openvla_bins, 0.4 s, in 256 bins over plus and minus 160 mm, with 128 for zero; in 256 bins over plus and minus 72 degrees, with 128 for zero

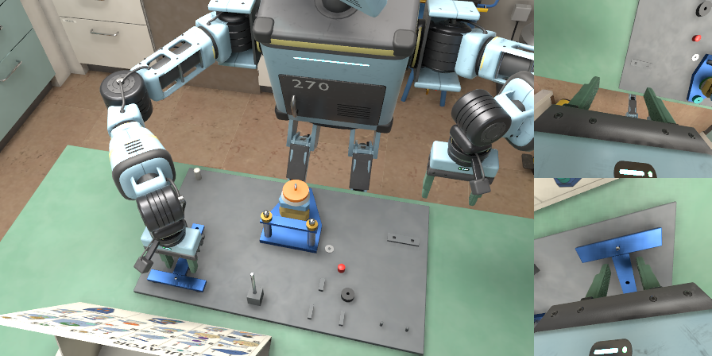R -186 188 1036, 5 64 77, -97 -15 19, 46. L 359 33 937, 5 63 78, -97 -16 19, 78. Base. Camera 1843, -5 -64 -77

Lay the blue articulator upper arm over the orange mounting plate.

129 128 128 128 128 128 51 128 128 128 128 128 128 182 128 128 128
